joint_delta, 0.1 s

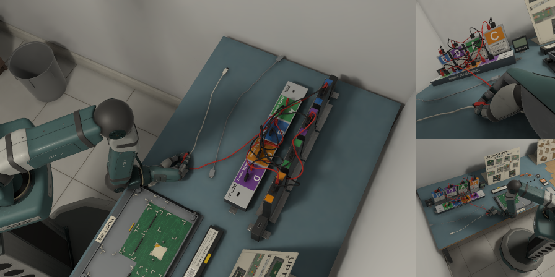R joints 1 73 126 -91 74, 540 32 11, 72 57 -40, 63 -77 3, 0, tips 16 35 125, 18 53 126, 6 44 65. Torso joints 681. Base. Camera 525 -633 1431, 7 45 -89, 95 -29 -7

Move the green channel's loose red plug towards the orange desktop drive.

R500492506502500500t501515495i502485494m500500499
